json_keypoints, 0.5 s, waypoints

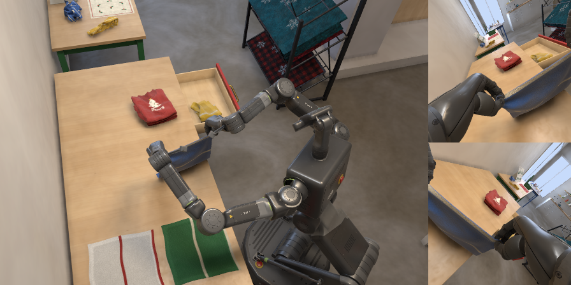R 520 127 1013, 9 -2 -100, 96 -25 9, 0, tips 16 44 122, 22 56 125, 4 53 124, -13 51 122, -27 53 110. L 613 349 1000, 4 -26 -97, -87 47 -16, 0, tips 15 -46 122, 20 -59 125, 4 -58 124, -12 -54 122, -28 -55 109. Base. Camera -104 1069 2383, 33 -52 -78, -80 -60 6
{"right": {"points": [508.7, 130.4, 1132.9, 510.0, 130.0, 1012.5, 529.2, 124.9, 1014.4], "thumb": [15.7, 43.6, 121.9], "index": [21.7, 56.1, 124.9], "middle": [3.8, 53.3, 123.7], "ring": [-12.9, 50.8, 121.7], "little": [-27.3, 52.8, 109.5]}, "left": {"points": [608.0, 380.1, 1116.0, 604.0, 354.0, 998.5, 621.3, 344.5, 1001.7], "thumb": [15.4, -46.2, 121.5], "index": [20.2, -58.7, 125.3], "middle": [4.4, -57.6, 124.2], "ring": [-12.3, -53.6, 121.7], "little": [-28.0, -55.2, 109.4]}, "base": [0.0, 0.0, 0.000]}

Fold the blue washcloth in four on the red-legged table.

{"right": {"points": [473.0, 146.9, 1095.9, 466.8, 148.1, 975.7, 486.2, 143.0, 976.3], "thumb": [16.8, 56.9, 116.1], "index": [20.5, 46.0, 120.7], "middle": [4.1, 51.1, 122.4], "ring": [-12.9, 51.2, 121.7], "little": [-27.4, 53.2, 109.5]}, "left": {"points": [572.3, 393.6, 1078.8, 560.7, 372.0, 961.0, 578.1, 362.3, 962.7], "thumb": [17.3, -59.1, 115.6], "index": [19.8, -46.3, 120.7], "middle": [4.0, -55.6, 123.4], "ring": [-12.4, -53.6, 121.7], "little": [-27.9, -55.2, 109.4]}, "base": [0.0, 0.1, 0.000]}
